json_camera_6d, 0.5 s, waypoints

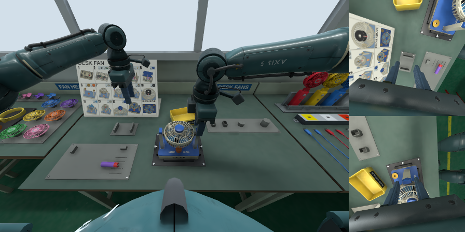R 83 40 403, 0 74 67, 0 67 -74, 38. L -182 -76 479, -1 74 67, -1 67 -74, 37. Base. Head 0 42. Camera 448, 0 -74 -67
{"right": {"position": [0.083, 0.040, 0.403], "rotation": [1.000, 0.001, -0.003, -0.003, 0.668, -0.744], "gripper": 0.038}, "left": {"position": [-0.182, -0.076, 0.479], "rotation": [1.000, 0.009, 0.001, -0.005, 0.669, -0.743], "gripper": 0.037}, "base": [0.000, 0.000, 0.000], "head": [-0.001, 0.731]}

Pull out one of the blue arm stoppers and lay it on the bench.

{"right": {"position": [0.083, 0.048, 0.410], "rotation": [1.000, 0.002, -0.002, -0.003, 0.669, -0.744], "gripper": 0.012}, "left": {"position": [-0.182, -0.076, 0.479], "rotation": [1.000, 0.009, 0.001, -0.005, 0.669, -0.743], "gripper": 0.037}, "base": [0.000, 0.000, 0.000], "head": [-0.001, 0.730]}
